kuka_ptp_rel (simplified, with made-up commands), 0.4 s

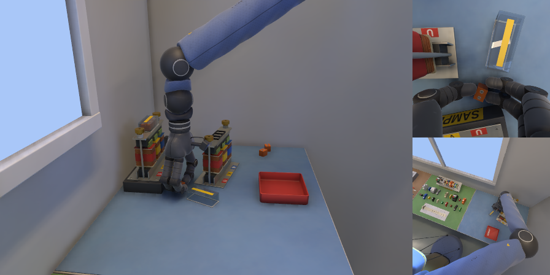R joints 85 47 -119 75 -58 4 42, 820 -507 861, 0 0 -100, 22 98 0, 15, tips 0 -20 158, 15 17 160, -15 18 160. Torso joints 894. Base. Camera 562 317 1322, 20 -92 -34, -98 -21 -1

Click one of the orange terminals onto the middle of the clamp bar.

GRIP(11.6)
SET_index({index_x 0.0, index_y -6.5, index_z -0.1})
SET_middle({middle_x 0.0, middle_y 0.9, middle_z 1.4})
